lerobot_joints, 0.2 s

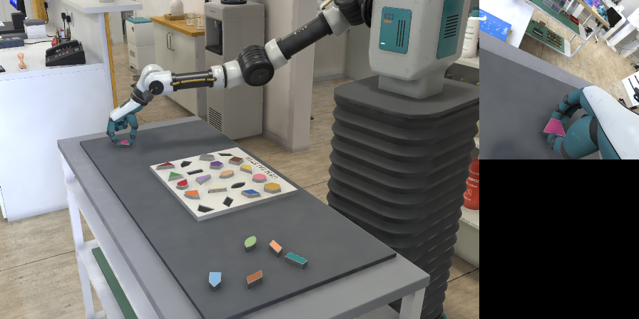R joints 43 36 41 23 -51 5, 554 -616 830, 0 0 -100, 87 -50 0, 19, tips 15 31 124, 23 65 125, 6 65 125, -10 40 62, -21 40 55. Torso joints 359. Base. Camera 1205 755 1426, -58 -71 -41, -77 63 0
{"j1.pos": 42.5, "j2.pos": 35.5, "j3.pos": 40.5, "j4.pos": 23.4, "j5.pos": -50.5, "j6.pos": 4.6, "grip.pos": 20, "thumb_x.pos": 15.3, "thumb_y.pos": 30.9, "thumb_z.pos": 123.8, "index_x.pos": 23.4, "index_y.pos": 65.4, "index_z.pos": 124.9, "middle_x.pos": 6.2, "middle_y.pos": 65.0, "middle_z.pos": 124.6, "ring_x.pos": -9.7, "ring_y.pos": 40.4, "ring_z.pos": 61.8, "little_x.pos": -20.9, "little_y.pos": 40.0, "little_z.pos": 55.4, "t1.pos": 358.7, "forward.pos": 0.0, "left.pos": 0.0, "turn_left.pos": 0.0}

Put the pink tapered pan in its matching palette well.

{"j1.pos": 40.8, "j2.pos": 36.1, "j3.pos": 44.7, "j4.pos": 22.9, "j5.pos": -52.6, "j6.pos": 6.4, "grip.pos": 4, "thumb_x.pos": 16.3, "thumb_y.pos": 42.9, "thumb_z.pos": 120.8, "index_x.pos": 22.4, "index_y.pos": 58.4, "index_z.pos": 122.9, "middle_x.pos": 6.2, "middle_y.pos": 59.2, "middle_z.pos": 123.5, "ring_x.pos": -9.7, "ring_y.pos": 40.4, "ring_z.pos": 58.8, "little_x.pos": -20.9, "little_y.pos": 40.0, "little_z.pos": 53.4, "t1.pos": 358.7, "forward.pos": 0.0, "left.pos": -0.1, "turn_left.pos": 0.0}
